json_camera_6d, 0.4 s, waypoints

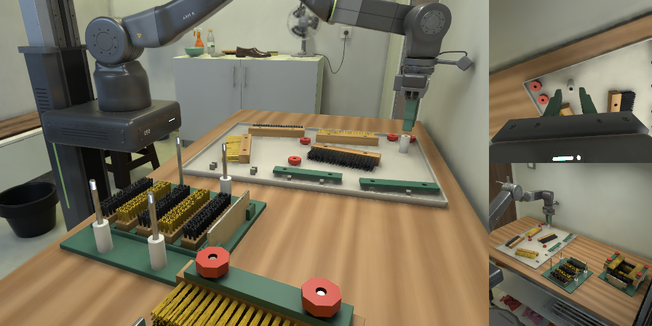R 393 -94 804, 1 93 38, -52 33 -79, 33. Base. Camera 301, -1 -92 -38
{"arm": {"position": [0.393, -0.094, 0.804], "rotation": [0.851, 0.189, -0.490, -0.525, 0.328, -0.786], "gripper": 0.033}, "base": [0.000, 0.000, 0.000]}

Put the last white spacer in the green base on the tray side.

{"arm": {"position": [0.392, -0.064, 0.816], "rotation": [0.847, 0.194, -0.496, -0.532, 0.325, -0.782], "gripper": 0.033}, "base": [0.000, 0.000, 0.000]}
